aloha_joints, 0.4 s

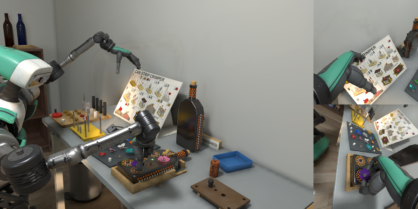R joints 122 69 -85 80 125 -89 -64, 570 -341 74, 0 0 -100, 17 99 0, 21, tips 16 21 107, 17 70 107, 6 43 71, -10 40 63, -22 39 57. L joints 141 55 -80 80 91 -75 35, 666 265 296, 20 -31 -93, -98 -4 -19, 96, tips 15 12 123, 21 -106 124, 4 -106 125, -13 -107 122, -28 -104 102. Torso joints 75. Base. Camera 354 -1146 555, 31 90 -30, 95 -31 4
[2.453, 0.961, -1.391, 1.398, 1.590, -1.313, 0.618, 1.00, 0.015, 0.012, 0.123, 0.021, -0.106, 0.124, 0.004, -0.106, 0.125, -0.013, -0.107, 0.122, -0.028, -0.104, 0.102, 2.131, 1.196, -1.491, 1.392, 2.189, -1.553, -1.125, 0.22, 0.016, 0.021, 0.107, 0.017, 0.070, 0.107, 0.006, 0.043, 0.071, -0.010, 0.040, 0.063, -0.022, 0.039, 0.057, 0.075, 0.000, 0.000, 0.000]

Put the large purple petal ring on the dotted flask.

[2.453, 0.961, -1.391, 1.398, 1.589, -1.313, 0.619, 1.00, 0.015, 0.012, 0.123, 0.021, -0.106, 0.124, 0.004, -0.106, 0.125, -0.013, -0.107, 0.122, -0.028, -0.104, 0.102, 2.128, 1.203, -1.491, 1.409, 2.179, -1.534, -1.108, 0.20, 0.016, 0.021, 0.106, 0.017, 0.068, 0.107, 0.006, 0.043, 0.071, -0.010, 0.041, 0.063, -0.021, 0.039, 0.057, 0.075, 0.000, 0.000, 0.000]
